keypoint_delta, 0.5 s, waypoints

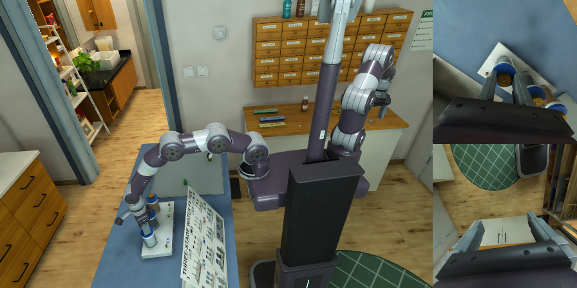R 717 684 1095, 0 100 0, -99 0 -10, 94. L -378 960 702, 0 100 0, -55 0 84, 35. Base. Camera 1111, -4 59 81, 100 6 0

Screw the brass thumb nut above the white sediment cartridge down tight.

R500500501500501499500501499 L501501501483499484514499514 B500500500
